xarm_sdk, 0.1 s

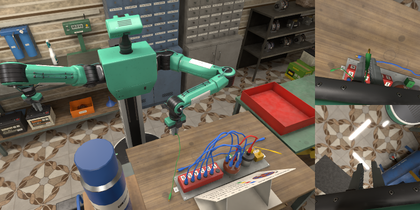R -38 -618 239, 1 0 -100, 50 87 1, 17. L 491 127 234, 1 -1 -100, -15 99 -1, 10. Base. Camera 1214 -220 1128, -72 25 -65, 35 93 -3
right.set_servo_cartesian([-37.8, -618.1, 239.4, 179.7, 0.2, 150.0])
right.set_gripper_position(134)
left.set_servo_cartesian([491.0, 127.4, 233.5, -179.3, 0.2, -171.2])
left.set_gripper_position(77)
base.move(0.0, 0.0, 0.0)

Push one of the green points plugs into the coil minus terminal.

right.set_servo_cartesian([-37.7, -618.1, 239.4, 179.7, 0.2, 150.0])
left.set_servo_cartesian([484.2, 179.5, 268.2, -179.9, 8.3, -166.7])
left.set_gripper_position(4)
